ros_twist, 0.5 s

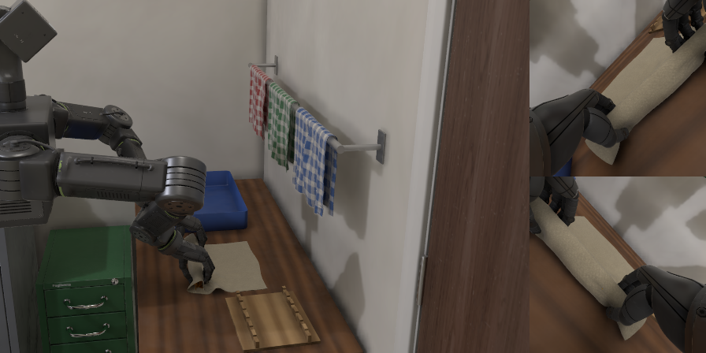R 442 -28 15, 11 0 -99, 99 5 11, 18, tips 13 25 104, 17 56 105, 3 56 105, -11 53 102, -24 53 92. L 457 134 14, 11 -2 -99, -98 18 -11, 14, tips 13 -29 104, 18 -56 105, 3 -54 105, -11 -51 102, -23 -51 92. Base. Camera 205 -1436 781, 26 91 -33, 96 -27 2

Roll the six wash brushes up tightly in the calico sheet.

right_twist: {linear: {x: 0.002, y: 0.000, z: 0.004}, angular: {x: -0.01, y: 0.05, z: 0.02}}
right_gripper: {position: 0.003}
right_thumb: {thumb_x: 0.000, thumb_y: 0.000, thumb_z: 0.000}
right_index: {index_x: 0.000, index_y: 0.000, index_z: 0.000}
right_middle: {middle_x: 0.000, middle_y: 0.000, middle_z: 0.000}
right_ring: {ring_x: 0.000, ring_y: 0.000, ring_z: 0.000}
right_little: {little_x: 0.000, little_y: 0.000, little_z: 0.000}
left_twist: {linear: {x: 0.000, y: 0.000, z: 0.004}, angular: {x: 0.02, y: 0.05, z: 0.00}}
left_gripper: {position: 0.000}
left_thumb: {thumb_x: -0.002, thumb_y: 0.006, thumb_z: 0.004}
left_index: {index_x: 0.000, index_y: -0.001, index_z: 0.003}
left_middle: {middle_x: 0.000, middle_y: 0.000, middle_z: 0.000}
left_ring: {ring_x: 0.000, ring_y: 0.004, ring_z: 0.001}
left_little: {little_x: 0.000, little_y: 0.000, little_z: 0.000}
cmd_vel: {linear: {x: 0.000, y: 0.000}, angular: {z: 0.000}}
